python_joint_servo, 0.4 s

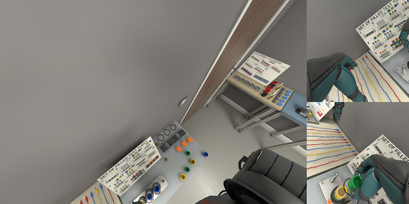R joints -26 4 -65 90 -51 -50 52, 111 137 174, 0 0 -100, 87 50 0, 33, tips 15 22 124, 24 70 125, 6 70 125, -11 42 56. L joints -14 87 -87 124 -62 -56 134, 82 368 243, 0 0 -100, -100 2 0, 96, tips 15 12 123, 21 -106 124, 4 -106 125, -13 -107 122. Torso joints 705. Base. Camera 217 -43 1057, 45 -34 -83, -60 -80 0
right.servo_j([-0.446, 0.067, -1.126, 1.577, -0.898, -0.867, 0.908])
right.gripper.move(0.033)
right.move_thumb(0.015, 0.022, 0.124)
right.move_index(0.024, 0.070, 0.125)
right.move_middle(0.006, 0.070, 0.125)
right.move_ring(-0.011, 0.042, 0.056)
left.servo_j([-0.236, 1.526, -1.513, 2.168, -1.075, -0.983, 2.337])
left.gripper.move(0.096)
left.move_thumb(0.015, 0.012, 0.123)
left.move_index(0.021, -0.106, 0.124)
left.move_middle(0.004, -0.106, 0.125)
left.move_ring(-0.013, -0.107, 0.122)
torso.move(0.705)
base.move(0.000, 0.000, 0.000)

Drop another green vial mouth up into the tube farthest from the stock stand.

right.servo_j([-0.444, 0.060, -1.127, 1.566, -0.901, -0.864, 0.913])
right.gripper.move(0.019)
right.move_thumb(0.016, 0.035, 0.121)
right.move_index(0.023, 0.063, 0.124)
right.move_middle(0.006, 0.065, 0.123)
left.servo_j([-0.236, 1.526, -1.513, 2.168, -1.076, -0.982, 2.338])
